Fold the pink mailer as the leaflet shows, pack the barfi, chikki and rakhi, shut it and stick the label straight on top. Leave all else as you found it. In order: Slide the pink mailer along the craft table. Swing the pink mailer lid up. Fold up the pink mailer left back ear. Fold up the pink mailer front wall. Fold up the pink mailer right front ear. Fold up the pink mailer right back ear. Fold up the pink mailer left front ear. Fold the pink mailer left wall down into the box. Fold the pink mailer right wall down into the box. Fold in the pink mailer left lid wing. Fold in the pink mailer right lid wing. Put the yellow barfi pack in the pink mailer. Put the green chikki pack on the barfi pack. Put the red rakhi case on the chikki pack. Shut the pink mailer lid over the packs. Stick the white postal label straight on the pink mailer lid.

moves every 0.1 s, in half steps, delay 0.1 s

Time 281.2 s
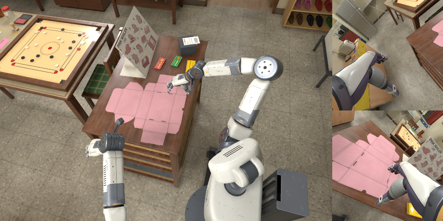C557 R505751442500600500403500526096t515488623i521606624m504606625r487607622l472604602e596669406 L420728343500600500597500474096t515512623i521394624m504394625r487393622l472396602e458697255

hold
R500498500 L500498500
R500490500e500490500 L500492500e500490500
R500480500e500480500 L500480500e500480500
R500470500e500468500 L500470500e500470500
R500462500e500462500 L500462500e500462500
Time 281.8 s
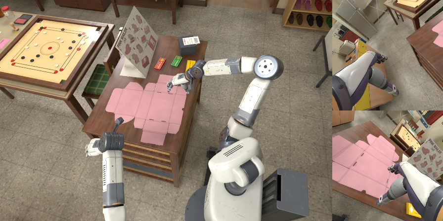C557 R505749442500600500403500526096t515488623i521606624m504606625r487607622l472604602e596666406 L420726343500600500597500474096t515512623i521394624m504394625r487393622l472396602e458694256

R500454500e501456498 L500454500e500456500
R500444500e503454497 L500446500e502450501
R500444500e503452497 L500446500e502450501
R500448500e501454498 L501448498e502452501
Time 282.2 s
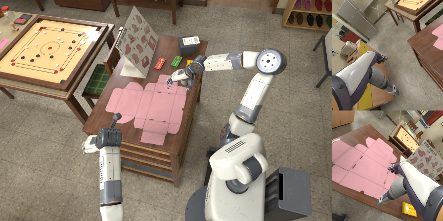C557 R505739442500600500403500526096t515488623i521606624m504606625r487607622l472604602e597656406 L420716343500600500597500474096t515512623i521394624m504394625r487393622l472396602e458684256

R500456500e500456500 L500454500e500456500
R500458500e500456500 L500458500e500456500
R500458500e500456500 L500458500e500456500
R500458500e499456502 L500458500e500456500
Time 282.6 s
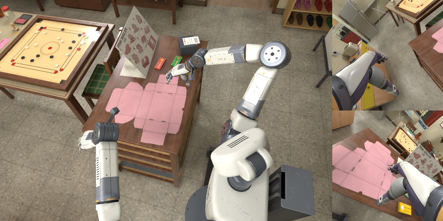C557 R505730442500600500403500526096t515488623i521606624m504606625r487607622l472604602e597650406 L420708343500600500597500474096t515512623i521394624m504394625r487393622l472396602e458677256

R500456500e500456500 L500454500e500456500
R500456500e500456500 L500456500e500456500
R500458500e500456500 L500458500e500458500
R500456500e500456500 L500456500e500456500
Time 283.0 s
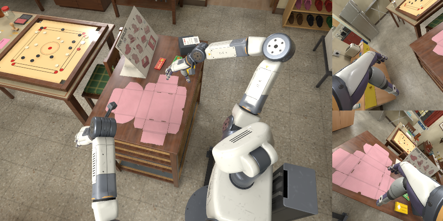C557 R505721442500600500403500526096t515488623i521606624m504606625r487607622l472604602e597639406 L420698343500600500597500474096t515512623i521394624m504394625r487393622l472396602e458666256

R500458500e500456500 L500456500e500456500
R500458500e499456502 L500458500e500458500
R500458500e499456502 L500458500e500456500
R500454500e500456500 L500454500e500454500
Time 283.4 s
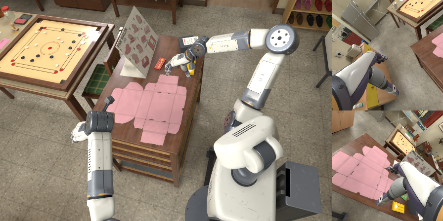C557 R505712442500600500403500526096t515488623i521606624m504606625r487607622l472604602e597630406 L420689343500600500597500474096t515512623i521394624m504394625r487393622l472396602e458658256

R500454500e500456500 L500454500e500454500
R500454500e500456500 L500454500e500456500
R500458500e500456500 L500458500e500458500
R500460500e499458502 L500460500e500458500
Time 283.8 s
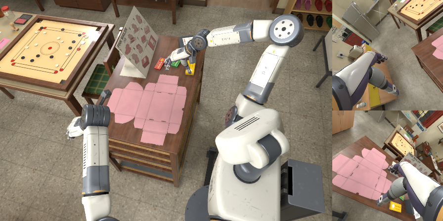C557 R505704442500600500403500526096t515488623i521606624m504606625r487607622l472604602e597623406 L420681343500600500597500474096t515512623i521394624m504394625r487393622l472396602e458651256

R500458500e500456500 L500458500e500456500
R500456500e500456500 L500456500e500456500
R500456500e500456500 L500456500e500456500
R500458500e499456502 L500458500e500458500
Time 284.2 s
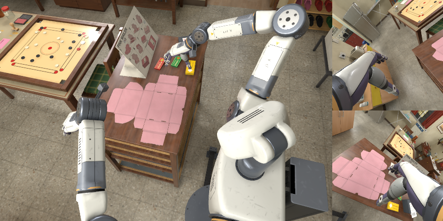C557 R505694442500600500403500526096t515488623i521606624m504606625r487607622l472604602e597612406 L420671343500600500597500474096t515512623i521394624m504394625r487393622l472396602e458640256

R500464500e497456503 L500464500e498460499
R500474500e496464505 L500474500e497468497
R500484500e499478504 L500486500e498480499
L500494500
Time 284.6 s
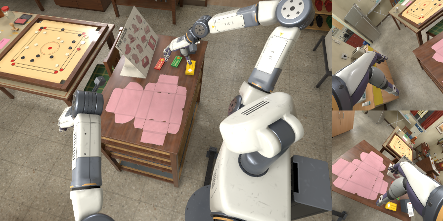C557 R505688442500600500403500526096t515488623i521606624m504606625r487607622l472604602e596606406 L420665343500600500597500474096t515512623i521394624m504394625r487393622l472396602e458634256

hold
hold
L500498500
hold
hold
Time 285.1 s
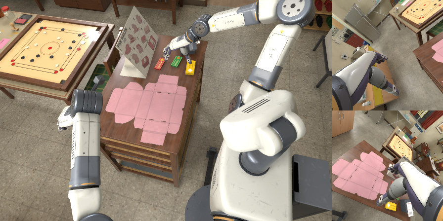C557 R505687442500600500403500526096t515488623i521606624m504606625r487607622l472604602e596605406 L420665343500600500597500474096t515512623i521394624m504394625r487393622l472396602e458633255

B500501494
B500503481
B500505463
B500507448
B500508438
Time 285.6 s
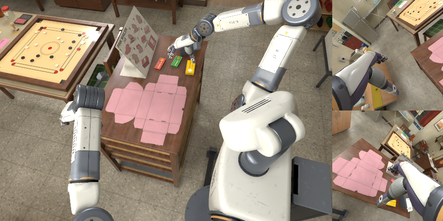C557 R515687445500600500406500533096t515488623i521606624m504606625r487607622l472604602e606605401 L423665352500600500594500467096t515512623i521394624m504394625r487393622l472396602e454633264

B499509434
B498509434
B498508439
B499507450
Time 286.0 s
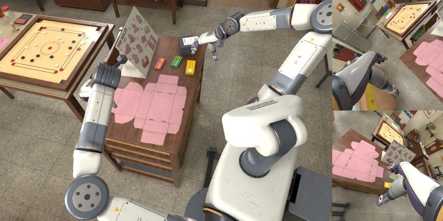C557 R541688449500600500413500548096t515488623i521606624m504606625r487607622l472604602e621605391 L434665373500600500588500452096t515512623i521394624m504394625r487393622l472396602e450633279

B499505465
B499502482
hold
hold
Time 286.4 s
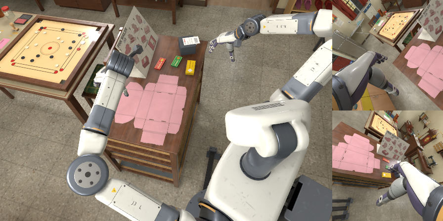C557 R558687448500600500419500558096t515488623i521606624m504606625r487607622l472604602e631605383 L443664385500600500582500442096t515512623i521394624m504394625r487393622l472396602e448633290

hold
hold
hold
hold
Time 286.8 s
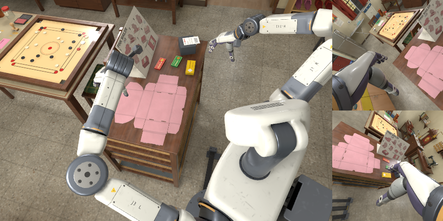C557 R557687448500600500418500558096t515488623i521606624m504606625r487607622l472604602e630605383 L443664385500600500582500442096t515512623i521394624m504394625r487393622l472396602e448633289

Lt509495502i500496498m500499500
Lt540471500i501488494m500489498r500496499l500499499
Lt559440485i504472483m500473493r498485494l497496497
Lt549415465i505464474m500465486r497476489l493488491
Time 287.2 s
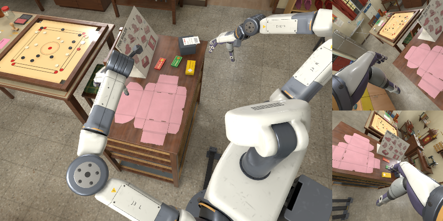C557 R557687448500600500418500558096t515488623i521606624m504606625r487607622l472604602e630605383 L443664385500600500582500442094t540498625i521390622m504388625r487391621l472396602e448633289

Lt507411452i505471476m500470483r496473484l489482485
Lt483438464i503486486r497482487l491484485
Lt483472483i501496495m501491492l494490488
Lt488492498i501500500m501499500r499496496l498497496
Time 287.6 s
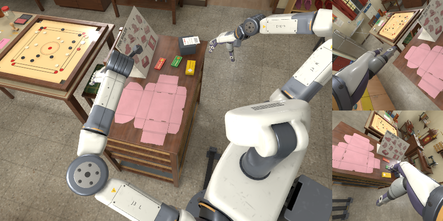C557 R557687448500600500418500558096t515488623i521606624m504606625r487607622l472604602e630605383 L443664385500600500582500442031t565402577i527359601m504353608r483362605l462380589e448633289

Lt494504507i502505505m500534518r500513509l499500500
Lt489511513i502516513m500589509r503560518l503531517
Lt483517515i502525517m501604465r507597489l513572506
Lt478518511i502517511m501571440r507584448l517580471
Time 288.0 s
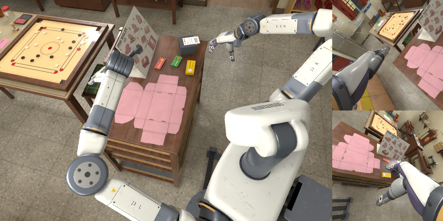C557 R557687448500600500418500558096t515488623i521606624m504606625r487607622l472604602e630605383 L443664385500600500582500442010t555403583i528367608m504389625r483380616l461384593e448633289

Lt483511505i501510505r505543440l511553453
Lt490506502i500502500r501508466
Lt497503501i500501500m500499494l503500487
Lt500502502i500499499r500499495l501499495
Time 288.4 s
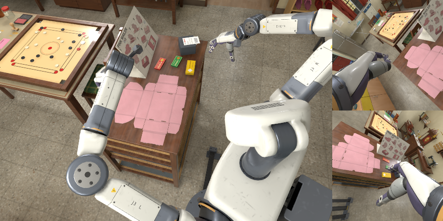C557 R557687448500600500418500558096t515488623i521606624m504606625r487607622l472604602e630605383 L443664385500600500582500442000t533420594i529391623m505460566r490463563l478464559e448633289

Rt509505502i500504498m500501500 Lt500502500m500500499l500499496
Rt540530500i501512494m500511498r500505499l500501499 Lt500501500r500500498l500500498
Rt559560485i504528483m500526493r498515494l497504497 Lr500500499l500499499
Rt549584465i505536474m500535486r497524488l493512491 Ll500499499
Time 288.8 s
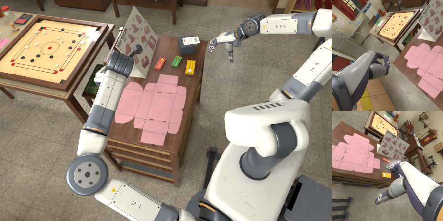C557 R557687448500600500418500558096t528494625i521607624m504609625r487608621l472604602e630605383 L443664385500600500582500442000t533422594i528393624m505460564r490463559l478463555e448633289

Rt507588452i505529476m500531483r496526484l489518485
Rt483562463i503514486l491516485
Rt483529481i501504495m501510491l494510488
Rt490509495i501500500m501502499l498503496
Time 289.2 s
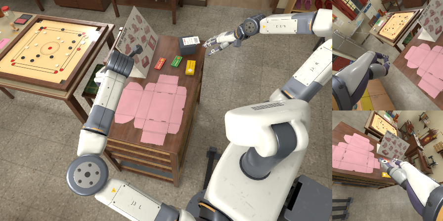C557 R557687448500600500418500558032t564597578i527641601m504648607r483637605l462620589e630605383 L443664385500600500582500442000t533422594i528393624m505460564r490463559l478462554e448633289

Rt495497506i501495505m500472517r500485510l499500500
Rt490489513i502484513m500414513r503438516l503469517
Rt482482516i502475517m501394472r506404484l513428506
Rt479484512i502483511m501423443r506419445l517420471
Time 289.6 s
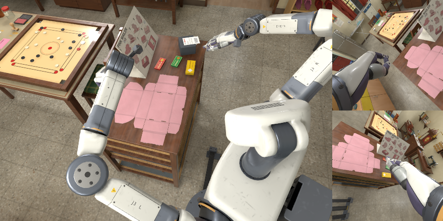C557 R557687448500600500418500558001t553594586i528628612m504592626r485599621l463605600e630605383 L443664385500600500582500442000t533422594i528393624m505460564r490463559l478462554e448633289

Rt483488506i501490505r504460440l511447453
Rt490494501i501498500l506485463
Ri500499500m500500493l503500487
Rt500498502m500501495r500501497l501501495
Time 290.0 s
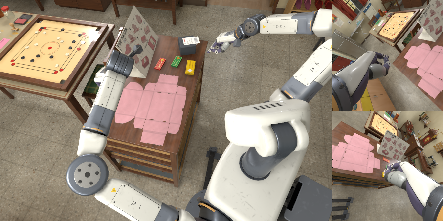C557 R557687448500600500418500558000t533580594i529609623m505539568r490537560l478536559e630605383 L443664385500600500582500442000t533422594i528393624m505460564r490463559l478462554e448633289

Rt500498501l500501496
R493500502500498503500
R485498506502494507500
R475498508505490509500e505514517
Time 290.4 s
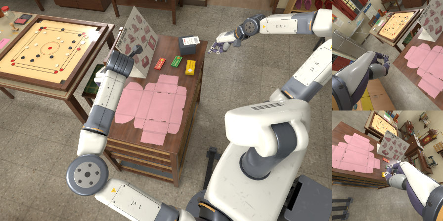C557 R556687448499600500418499557000t533578595i528607624m505540564r490538559l478537555e631606384 L443664385500600500582500442000t533422594i528393624m505460564r490463559l478462554e448633289

R467496512507488514500e504516521
R457494514509486518500e506524528
R449490518511484522500e512536536
R443488523513482526500e513544541
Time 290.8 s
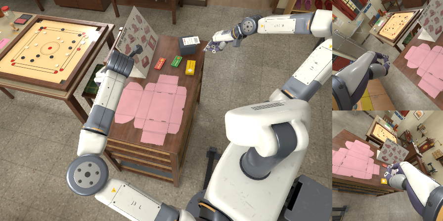C557 R549686451489599505414488549000t533578595i528607624m505540564r490538559l478537555e632611389 L443664385500600500582500442000t533422594i528393624m505460564r490463559l478462554e448633289

R439484530516482528500e513550544
R437482533519484531500e512558549
R433476538522488533500e512566551
R435474542522490536500e511572553
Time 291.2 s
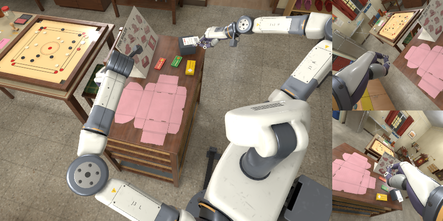C557 R537683456471595512413469538000t533578595i528607624m505540564r490538559l478537555e634619396 L443664385500600500582500442000t533422594i528393624m505460564r490463559l478462554e448633289

R437472549525494536500e507580555
R442474556525500536500e503588554
R448476561526506534500e498596553
R456482567523512532500
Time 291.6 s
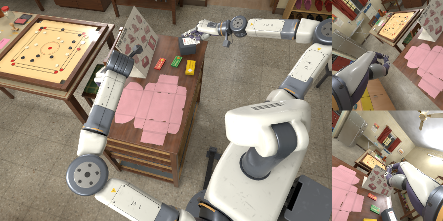C557 R524677466449582525422444527000t533578595i528607624m505540564r490538559l478537555e635634407 L443664385500600500582500442000t533422594i528393624m505460564r490463559l478462554e448633289

R463490571521518528500
R470502571516522521500e481612542
R476518571512524517500e472610537
R477536572507526511500
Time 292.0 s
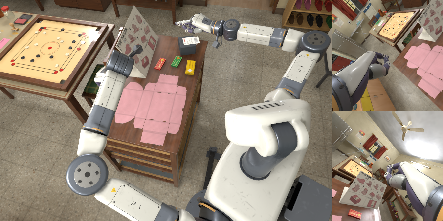C557 R515674482438566542438426526000t533578595i528607624m505540564r490538559l478537555e631658418 L443665385500600500582500442000t533422594i528393624m505460564r490463559l478462554e448633290

R480556569501526506500
R480568556494522498500e454616519
R476582542491518492500e450614511
R473596527485512487500e441612506
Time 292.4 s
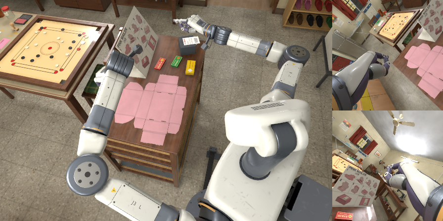C557 R512684494443564551446424535000t533578595i528607624m505540564r490538559l478537555e625676421 L443664385500600500582500442000t533422594i528393624m505460564r490463559l478462554e448633289

R470602512481506485500e442602499
R464606497481500482500e439598492
R460606486484494479500e437592485
R461602478490490474500e434586482
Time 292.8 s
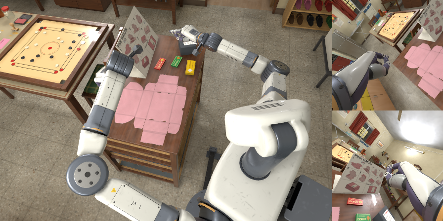C557 R505707496453577544439436547000t533578595i528607624m505540564r490538559l478537555e610702421 L443664385500600500582500442000t533422594i528393624m505460564r490463559l478462554e448633289

R466592475497486469500e437574479
R473582473502484463500e435566478
R479572472504482460500e437558477
R482566472506482461500e438550478
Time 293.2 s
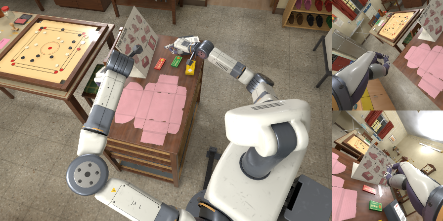C557 R499726491468587538422453542000t533578595i528607624m505540564r490538559l478537555e597715416 L443664385500600500582500442000t533422594i528393624m505460564r490463559l478462554e448633289

R484560472505482463500e444542477
R486554470504480467500e448534478
R488544470503480471500e454528480
R488538470502482476500e461524481
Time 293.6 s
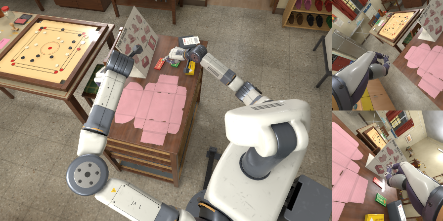C557 R497738485484591537409472529000t533578595i528607624m505540564r490538559l478537555e587723412 L443664385500600500582500442000t533422594i528393624m505460564r490463559l478462554e448633289

R490532474501484480500e466520485
R494526479499486486500e473514488
R494518485498490490500e482510490
R496510492499494494500e487504494
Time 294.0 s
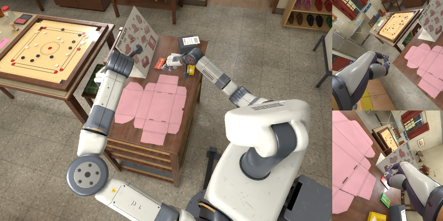C557 R496744480492593536403484519000t533578595i528607624m505540564r490538559l478537555e582726409 L443664385500600500582500442000t533422594i528393624m505460564r490463559l478462554e448633289

R498504496
hold
hold
hold
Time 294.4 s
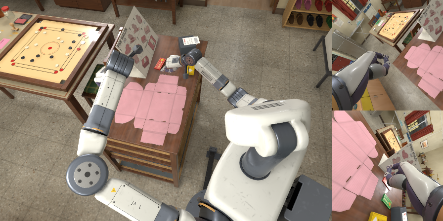C557 R495745479493593536403486517000t533578595i528607624m505540564r490538559l478537555e581726409 L443664385500600500582500442000t533422594i528393624m505460564r490463559l478462554e448633290

L500502500
L503512505504498493500
L513534513509496476500e490522500
L525558523518492456500e481538495
L537578533525486435500e474558491
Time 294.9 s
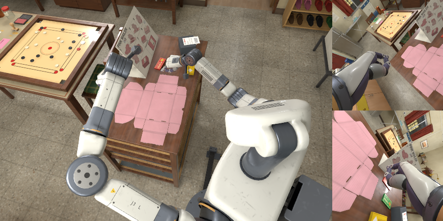C557 R495745479493593536403486517000t533578595i528607624m505540564r490538559l478537555e581726409 L445669386510599504582494444000t533422594i528393624m505460564r490463559l478462554e447635289

L548590539531476414500e467578486
L551590542534464396500e466594482
L548580542531452380500e467608473
L532566539527440369500e473614467
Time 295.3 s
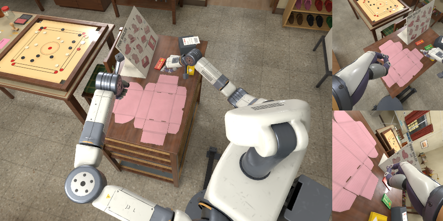C557 R495745479493593536403486517000t533578595i528607624m505540564r490538559l478537555e581726409 L458686397567565535573448456000t533422594i528393624m505460564r490463559l478462554e440655286

L508558535522430363500e479616457
L477554528514422359500e486618457
L448558517507420361500e494614451
L422568504502422368500e501606449
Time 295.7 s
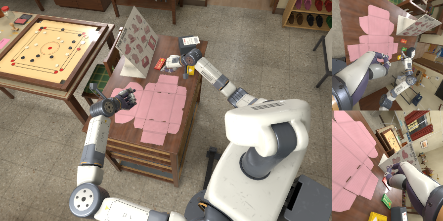C557 R495745479493593536403486517000t533578595i528607624m505540564r490538559l478537555e581726409 L457693404570498571527408471000t533422594i528393624m505460564r490463559l478462554e437671280

L412576490498428382500
L414582482495436398500i501497498
L428576477493448420500
L448562478494462444500
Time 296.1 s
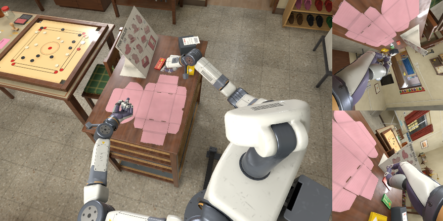C557 R495745479493593536403486517000t533578595i528607624m505540564r490538559l478537555e581727409 L436709402507465593462413470000t533422594i529394624m505460564r490463559l478462554e439693269

L469538485497476466500i500496498
L488516493499490486500
hold
L502500501
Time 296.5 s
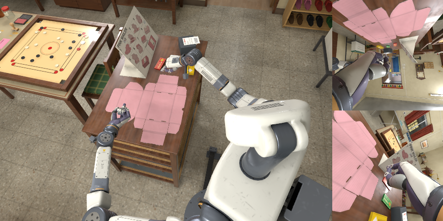C557 R495745479493593536403486517000t533578595i528607624m505540564r490538559l478537555e581727409 L431714400491467594452419467000t533422594i528394624m505460564r490463559l478462554e439696267

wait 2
L502500501501500498500
L501496506502496494500
L500490513507490485500
L496482520509482474500
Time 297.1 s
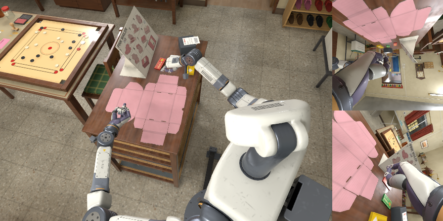C557 R495745479493593536403486517000t533578595i528607624m505540564r490538559l478537555e581727409 L431714401489466593451420465000t533422594i528394624m505460564r490463559l478462554e440697268

L494480526513474459500
L488476527516468449500
L487484525519462436500
L478490521521454424500
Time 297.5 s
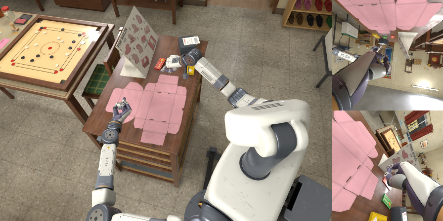C557 R495745479493593536403486518000t533578595i528607624m505540564r490538559l478537555e581727409 L429709405462465585438441448000t533422594i528394624m505460564r490463559l478462554e443703271

L477506512520450413500
L475522503517448403500
L478544489516446395500
L485566480515444391500
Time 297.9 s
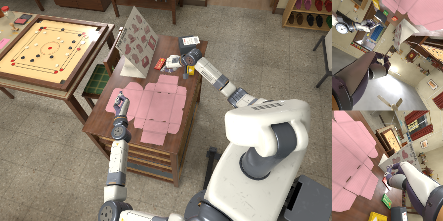C557 R495745479493593536403486518000t533578595i528607624m505540564r490538559l478537555e581726409 L422712406421493561439490421000t533422594i528394624m505460564r490463559l478462554e451714277

L500584469510444390500
L516598461506444389500e560558521
L535606457503444389500e563554518
L551604454500448396500
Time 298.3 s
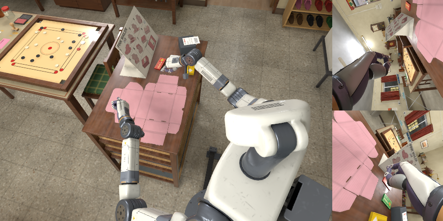C557 R495745479493593536403486517000t533578595i528607624m505540564r490538559l478537555e581726409 L423732399422554531482528406000t533422594i528394624m505460564r490463559l478462554e463726281

L565598452496452404500
L572586453491458413500
L572572456488464423500
L569556460488470436500
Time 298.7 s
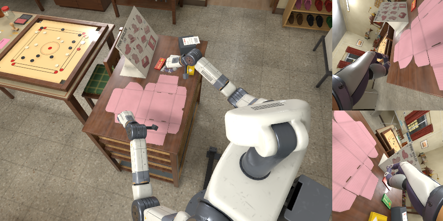C557 R495745479493593536403486517000t533578595i528607624m505540564r490538559l478537555e581726409 L436751390459591512526524407000t533422594i528394624m505460564r490463559l478462554e472733282

L559542468491476448500
L547530477492482462500
L528516484493490477500
L514506493496496489500
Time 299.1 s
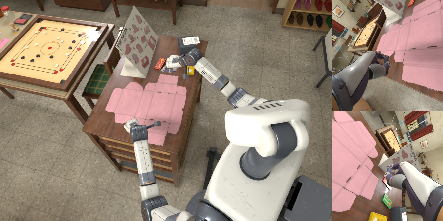C557 R495745479493593536403486517000t533578595i528607624m505540564r490538559l478537555e581726409 L450761382497600501549502413000t533422594i528394624m505460564r490463559l478462554e480738284

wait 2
L500500500500500500500
hold
R493506505
R478526518
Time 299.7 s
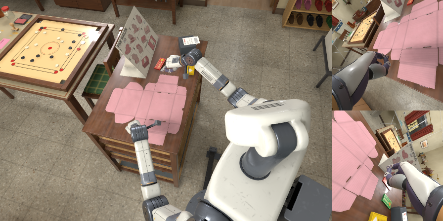C557 R495745479493593536403486517000t533578595i528607624m505540564r490538559l478537555e581726409 L451761382500600500550500413000t533422594i528394624m505460564r490463559l478462554e480738284

R459546531
R450558539
R449558541
R450560539
